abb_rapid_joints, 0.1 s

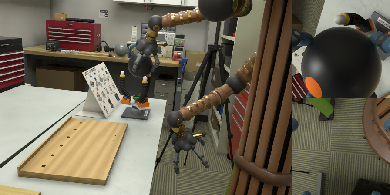R joints 5 36 -106 80 35 -104 -6, 361 16 620, 5 -52 -86, -13 85 -52, 195, tips 0 -110 179, 109 0 179, 0 109 179, -109 0 179. L joints -63 95 105 118 -51 -61 -30, 753 140 1071, 58 -7 -81, -65 -64 -41, 142, tips 0 83 179, 81 1 179, 0 -79 179, -80 1 179. Torso joints 409. Base. Camera -601 907 1311, 82 -50 -28, -50 -86 7
T_ROB_R: MoveAbsJ [4.9,36.0,-106.1,80.3,34.6,-103.9,-5.8], vmax, fine, tool0;
T_ROB_R: g_MoveTo 195.4;
T_ROB_R: Set_thumb [0.0,-109.6,178.9];
T_ROB_R: Set_index [109.4,0.0,179.0];
T_ROB_R: Set_middle [0.0,109.4,179.0];
T_ROB_R: Set_ring [-109.4,0.0,179.0];
T_ROB_L: MoveAbsJ [-63.0,94.7,104.6,117.6,-51.5,-61.1,-30.0], vmax, fine, tool0;
T_ROB_L: g_MoveTo 142.3;
T_ROB_L: Set_thumb [0.0,82.5,179.2];
T_ROB_L: Set_index [81.3,0.6,178.7];
T_ROB_L: Set_middle [-0.2,-79.4,178.9];
T_ROB_L: Set_ring [-80.0,0.9,179.1];
Set_torso [408.8];
Set_base [0.0,0.0,0.0];

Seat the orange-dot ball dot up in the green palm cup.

T_ROB_R: MoveAbsJ [4.3,35.7,-105.9,79.1,34.4,-103.2,-6.0], vmax, fine, tool0;
T_ROB_L: MoveAbsJ [-62.7,91.9,106.5,117.1,-47.5,-60.9,-31.0], vmax, fine, tool0;
T_ROB_L: g_MoveTo 127.4;
T_ROB_L: Set_thumb [0.0,75.9,179.3];
T_ROB_L: Set_index [62.4,-2.2,177.8];
T_ROB_L: Set_middle [-0.1,-62.2,178.7];
T_ROB_L: Set_ring [-61.9,-1.9,178.2];
Set_torso [415.0];
